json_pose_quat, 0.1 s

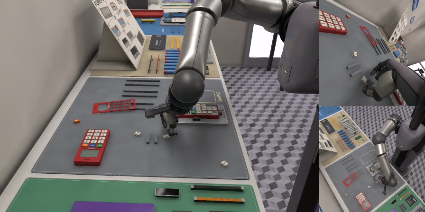R 435 116 21, 0 0 -100, 33 -94 0, 7, tips 14 25 90, 15 53 92, 5 37 62, -8 34 55. Base. Camera 417 764 473, 5 -86 -50, -100 -6 -1
{"arm": {"position": [0.435, 0.116, 0.021], "rotation": [0.001, 0.986, 0.166, -0.001], "gripper": 0.007, "thumb": [0.014, 0.025, 0.090], "index": [0.015, 0.053, 0.092], "middle": [0.005, 0.037, 0.062], "ring": [-0.008, 0.034, 0.055]}, "base": [0.000, 0.000, 0.000]}

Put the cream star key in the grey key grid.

{"arm": {"position": [0.435, 0.116, 0.015], "rotation": [-0.002, 0.986, 0.166, 0.002], "index": [0.015, 0.052, 0.091], "ring": [-0.008, 0.034, 0.054]}}
